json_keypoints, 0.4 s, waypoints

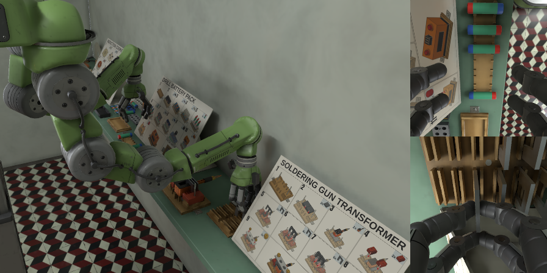R 558 -255 76, -4 -20 -98, 100 1 -4, 0, tips 18 -7 146, 18 6 146, -18 5 145, -18 -4 145. L 444 369 154, 0 0 -100, -100 1 0, 66, tips 18 41 146, 18 -41 146, -18 -41 146, -18 41 147. Base. Camera -44 -915 787, 49 74 -47, 85 -52 6
{"right": {"points": [562.5, -231.5, 193.3, 548.3, -255.3, 76.1, 568.3, -255.2, 75.4], "thumb": [18.4, -7.3, 145.9], "index": [18.4, 5.6, 145.8], "middle": [-18.4, 5.0, 144.9], "ring": [-18.4, -4.0, 145.3]}, "left": {"points": [443.7, 368.2, 273.5, 400.9, 369.1, 153.5, 486.6, 368.2, 153.6], "thumb": [18.4, 41.0, 146.4], "index": [18.4, -40.7, 146.3], "middle": [-18.4, -40.9, 146.3], "ring": [-18.4, 40.9, 146.7]}, "base": [0.0, 0.0, 0.000]}

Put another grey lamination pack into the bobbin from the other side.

{"right": {"points": [544.8, -184.9, 253.2, 529.9, -208.8, 136.1, 549.9, -208.7, 135.3], "thumb": [18.4, 23.6, 124.5], "index": [18.4, -37.3, 111.3], "middle": [-18.4, -35.1, 112.6], "ring": [-18.4, 36.1, 112.0]}, "left": {"points": [440.7, 366.8, 274.5, 398.4, 368.9, 154.1, 484.9, 368.5, 154.8], "thumb": [18.4, 41.0, 146.3], "index": [18.4, -41.4, 146.3], "middle": [-18.4, -41.3, 146.3], "ring": [-18.4, 41.3, 146.8]}, "base": [0.0, -0.5, 0.000]}
